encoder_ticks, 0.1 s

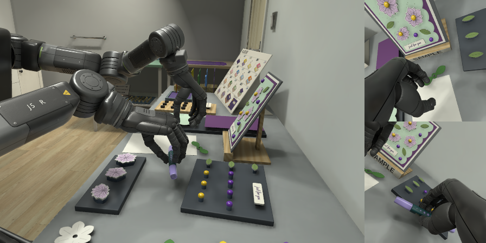R joints 82 39 -76 108 29 -65 67, 614 -96 65, 34 12 -93, 92 14 36, 10, tips 10 34 124, 21 58 125, 5 59 125, -12 59 121, -27 55 109. L joints 89 12 -59 68 46 -102 62, 638 75 89, -23 -8 -97, -92 -32 24, 32, tips 15 -23 124, 21 -70 126, 4 -70 126, -12 -71 122, -28 -72 109. Torso joints 181. Base. Camera 664 -625 325, -5 95 -32, 100 6 3
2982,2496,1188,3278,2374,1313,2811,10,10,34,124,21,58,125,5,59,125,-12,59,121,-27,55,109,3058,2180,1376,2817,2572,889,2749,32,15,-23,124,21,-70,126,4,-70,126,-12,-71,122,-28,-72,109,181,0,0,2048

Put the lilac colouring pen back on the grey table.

3008,2519,1198,3248,2527,1305,2736,0,16,56,116,20,45,120,4,53,123,-12,57,120,-27,56,109,3058,2180,1376,2817,2572,889,2749,32,15,-23,124,21,-69,126,4,-70,126,-12,-71,122,-28,-73,109,181,0,0,2048
